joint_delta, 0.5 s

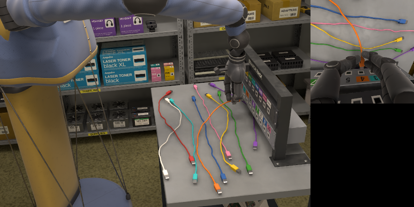R joints 102 23 -116 92 -60 16 50, 809 -30 90, -5 17 -98, -35 92 18, 4, tips 0 -15 176, 15 7 178, -15 17 179. Torso joints 777. Base. Camera 882 -1335 802, -26 83 -49, 96 25 -7

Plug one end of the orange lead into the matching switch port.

R495501502498504492509496t500507497i500494497m500492497 B500500500
